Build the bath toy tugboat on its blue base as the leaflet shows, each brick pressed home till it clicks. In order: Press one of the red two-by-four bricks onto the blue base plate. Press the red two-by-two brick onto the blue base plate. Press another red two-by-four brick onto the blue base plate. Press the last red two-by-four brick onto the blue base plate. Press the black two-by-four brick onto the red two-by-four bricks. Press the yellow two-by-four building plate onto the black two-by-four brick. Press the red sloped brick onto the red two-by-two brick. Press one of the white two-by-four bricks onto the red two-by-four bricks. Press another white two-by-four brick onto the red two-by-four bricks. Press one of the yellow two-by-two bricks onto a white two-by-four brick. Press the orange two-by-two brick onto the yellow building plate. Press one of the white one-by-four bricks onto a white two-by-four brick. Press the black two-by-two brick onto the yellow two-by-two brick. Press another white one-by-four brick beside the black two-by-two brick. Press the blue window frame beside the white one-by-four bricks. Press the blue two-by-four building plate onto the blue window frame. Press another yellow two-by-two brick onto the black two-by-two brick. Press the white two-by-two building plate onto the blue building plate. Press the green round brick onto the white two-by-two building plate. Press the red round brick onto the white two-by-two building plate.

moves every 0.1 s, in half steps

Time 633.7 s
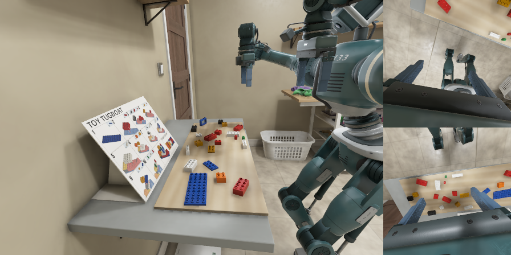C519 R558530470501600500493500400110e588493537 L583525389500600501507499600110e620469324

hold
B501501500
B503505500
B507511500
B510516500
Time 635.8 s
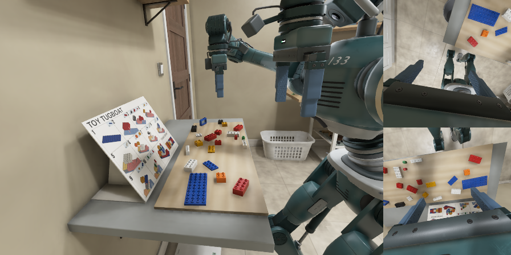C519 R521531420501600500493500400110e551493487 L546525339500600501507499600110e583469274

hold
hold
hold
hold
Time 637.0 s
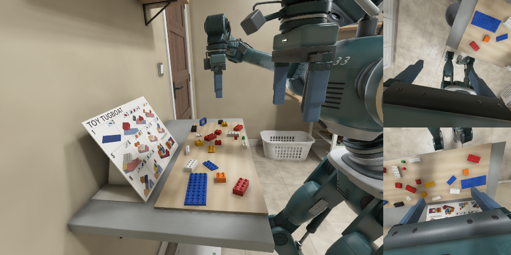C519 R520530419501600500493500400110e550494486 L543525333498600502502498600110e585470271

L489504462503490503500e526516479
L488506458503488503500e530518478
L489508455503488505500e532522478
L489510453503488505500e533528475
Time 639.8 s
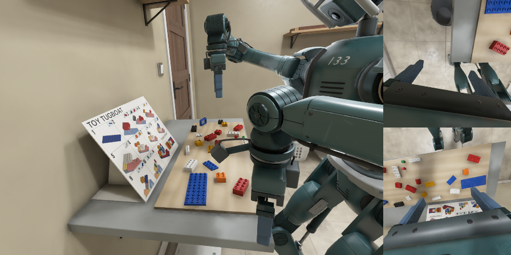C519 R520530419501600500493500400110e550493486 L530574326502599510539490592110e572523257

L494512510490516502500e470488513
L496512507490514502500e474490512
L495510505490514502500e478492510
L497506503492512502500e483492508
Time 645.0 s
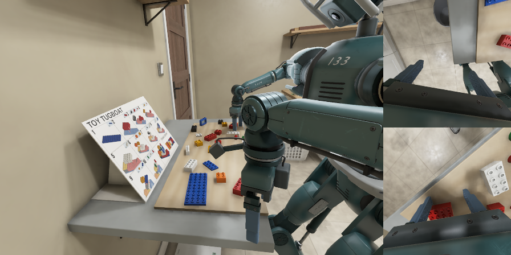C519 R559598513500600500443500418075e630520518 L529577328500600500551500586110e564520261

R500494500
R500482500
R500474500
R500472500
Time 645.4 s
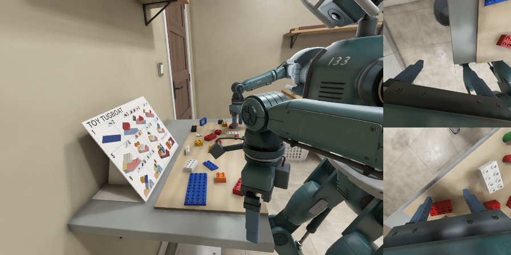C519 R558594513500600500443500418075e631520517 L529577328500600500551500586110e564520261

R502478500
hold
R500498500
hold
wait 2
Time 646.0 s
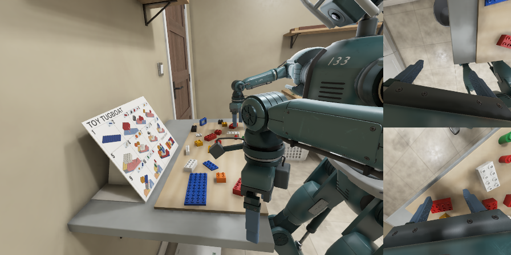C519 R559591513500600500443500418075e632520517 L529577328500600500551500586110e564520261

R497496505
R496492509
R494490516
R491492523
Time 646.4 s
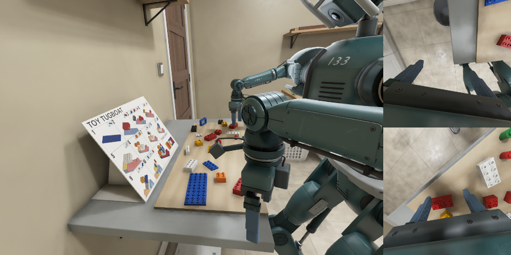C519 R558590516500600500443500418075e632520517 L529577328500600500551500586110e564520261

R488496528
R489500530
R489506530
R490508525
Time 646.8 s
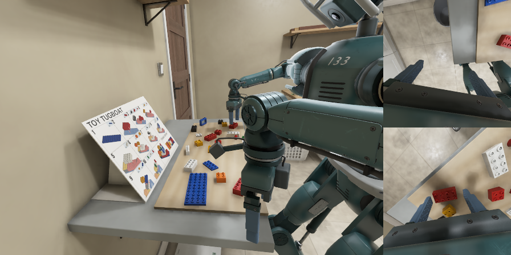C519 R555590522500600500443500418075e629520518 L529577328500600500551500586110e564520261

R492508518500498500500
R495506514
R498504507
R500502502
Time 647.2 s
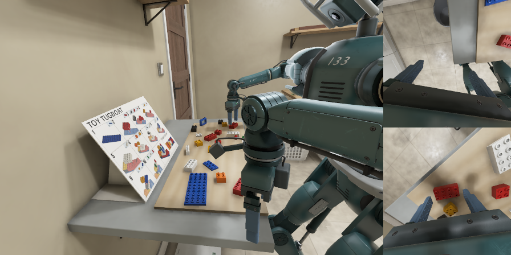C519 R554591524500600500444500417075e627520518 L529577328500600500551500586110e564520261

hold
hold
hold
R502510500
R502518500e501506498
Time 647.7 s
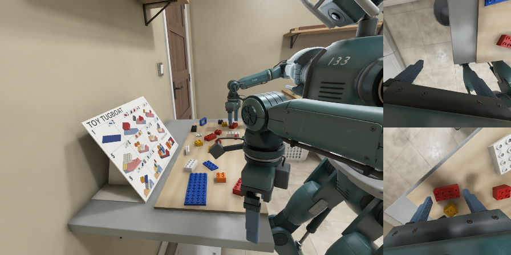C519 R555593524500600500444500417075e627520518 L529577328500600500551500586110e564520261

R500524500 Le500496500
R500524500
R500520500
R500512500500500502476
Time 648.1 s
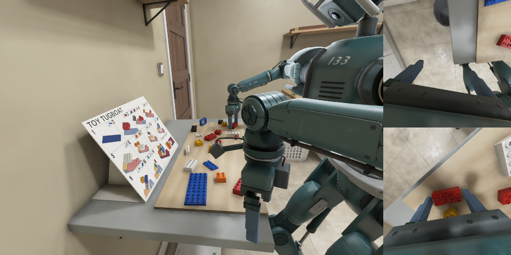C519 R554597524500600500444500417075e626520519 L529577328500600500551500586110e564520261

hold
hold
R500500500
hold
hold
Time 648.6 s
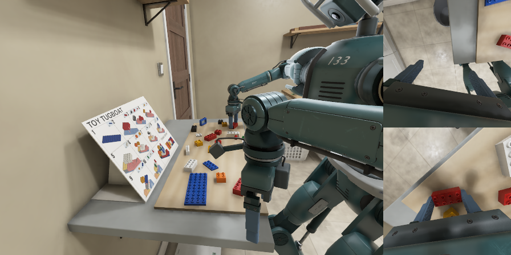C519 R555598524500600500444500417062e626520519 L529577328500600500551500586110e564520261

R499494496
R496486491
R489474474500498500500
R482466451500496500500
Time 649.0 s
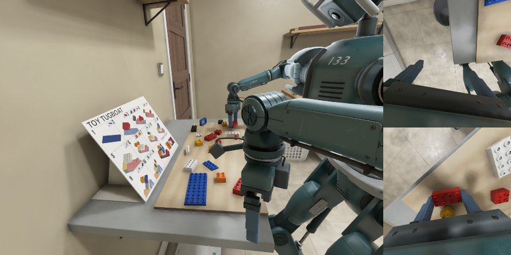C519 R553594520499600500444500417062e626520519 L529577328500600500551500586110e564520261

R471462423500492500500
R464462402500490498500
R455470383500488498500
R452480370500486500500
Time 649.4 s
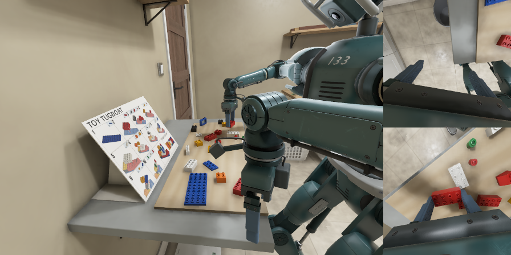C519 R544587498500600501451501413062e618519520 L529577328500600500551500586110e564520261

R451490366500486500500
R450496364498486500500e383496494 Le500500498
R451500366498486500500e372492484
R449500366498486500500e367492469
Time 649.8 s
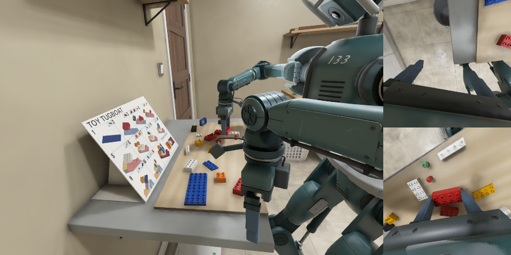C519 R534586468500600501461501408062e593519519 L529577328500600500551500586110e564520261

R449500366498488500500e367496452
R448500364500488500500e365498438
R450500364500486500500e372498424
R450500364498486500500e381502410
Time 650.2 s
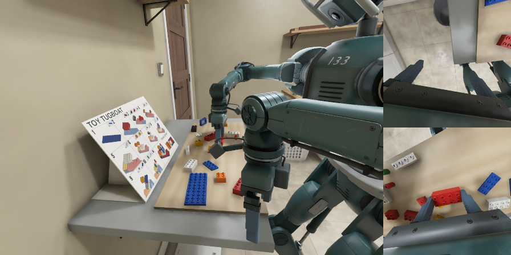C519 R523586439500600501470501405062e564518505 L529577328500600500551500586110e564520261

R451504366498486500500e393506401
R450508364498486500500e405506389
R448512364499486502500
R448514364499486502500
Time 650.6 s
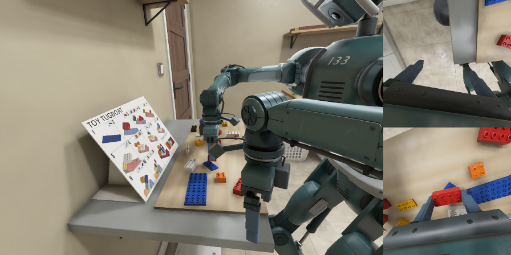C519 R512588410500600500480500402062e543519481 L529577328500600500551500586110e564520261

R449516368500486500500
R451516374500486500500
R457514391499488502500
R467512415499490502500
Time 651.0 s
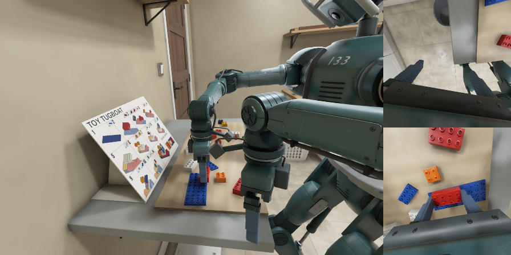C519 R503591384501600501489501401062e533523454 L529577328500600500551500586110e564520261

R476510444
R484508467499496502500
R492504485
R497500497
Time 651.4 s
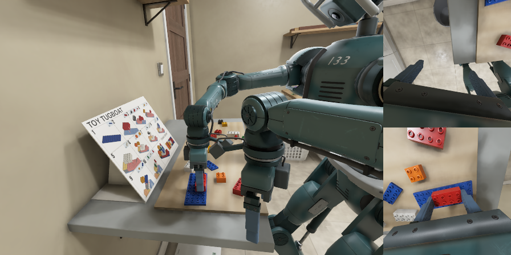C519 R500592378500600500491500400062e533525445 L529577328500600500551500586110e564520261

hold
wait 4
R501504498
R501508494501500498500
hold
